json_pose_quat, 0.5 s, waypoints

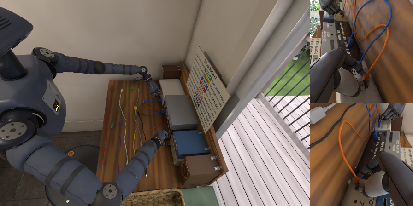R 636 -175 41, 66 -11 -74, 16 99 0, 1, tips 15 35 125, 16 57 126, 7 45 63, -10 43 56, -22 42 51. L 708 214 42, 63 -11 -77, 17 98 0, 2, tips 16 -32 124, 16 -54 125, 7 -45 63, -10 -43 56, -22 -42 51. Base. Camera 375 -559 870, 26 63 -74, 95 -29 9
{"right": {"position": [0.636, -0.175, 0.041], "rotation": [0.356, 0.075, 0.931, -0.028], "gripper": 0.001, "thumb": [0.015, 0.035, 0.125], "index": [0.016, 0.057, 0.126], "middle": [0.007, 0.045, 0.063], "ring": [-0.010, 0.043, 0.056], "little": [-0.022, 0.042, 0.051]}, "left": {"position": [0.708, 0.214, 0.042], "rotation": [0.341, 0.082, 0.936, -0.030], "gripper": 0.002, "thumb": [0.016, -0.032, 0.124], "index": [0.016, -0.054, 0.125], "middle": [0.007, -0.045, 0.063], "ring": [-0.010, -0.043, 0.056], "little": [-0.022, -0.042, 0.051]}, "base": [0.000, 0.000, 0.000]}

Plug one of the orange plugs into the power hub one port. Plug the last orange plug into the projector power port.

{"right": {"position": [0.644, -0.178, 0.041], "thumb": [0.017, 0.051, 0.120], "index": [0.019, 0.040, 0.120], "middle": [0.007, 0.044, 0.063], "ring": [-0.010, 0.044, 0.055], "little": [-0.021, 0.041, 0.051]}, "left": {"position": [0.716, 0.213, 0.042], "rotation": [0.342, 0.083, 0.936, -0.030], "gripper": 0.000, "thumb": [0.020, -0.057, 0.114], "index": [0.021, -0.031, 0.113], "middle": [0.007, -0.045, 0.064], "little": [-0.021, -0.041, 0.052]}}
